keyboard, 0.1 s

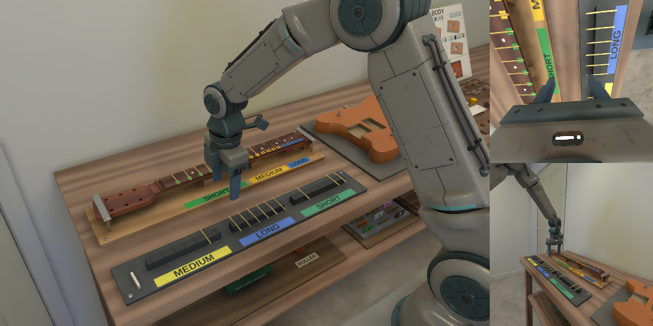R -29 574 695, 0 100 1, 55 1 -84, 65. Base. Camera 650, 2 59 81, 100 -3 0

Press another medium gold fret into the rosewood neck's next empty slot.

> a7 f5 s20
